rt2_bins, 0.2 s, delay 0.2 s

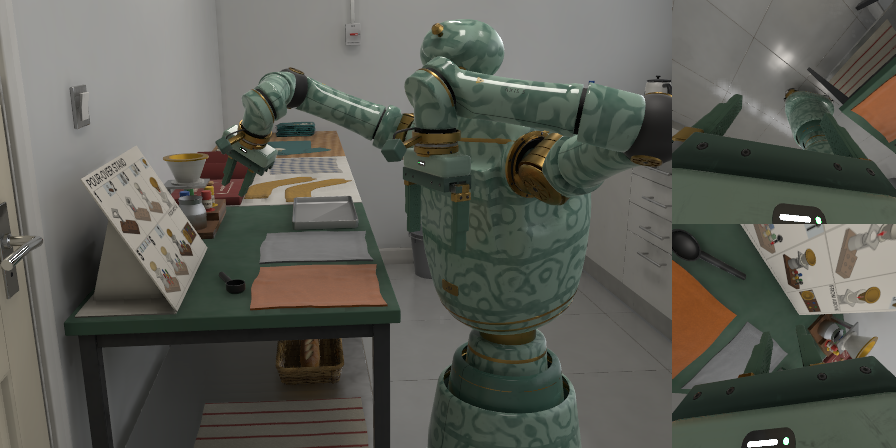R 549 -245 200, 18 -51 -84, 63 -59 50, 34. L 418 332 214, 0 0 -100, 0 -100 0, 110. Base. Camera 967 1168 492, -41 -88 -25, -90 43 -2

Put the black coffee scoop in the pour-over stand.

0 137 159 109 113 162 155 177 128 128 128 128 128 128 0 128 128 128
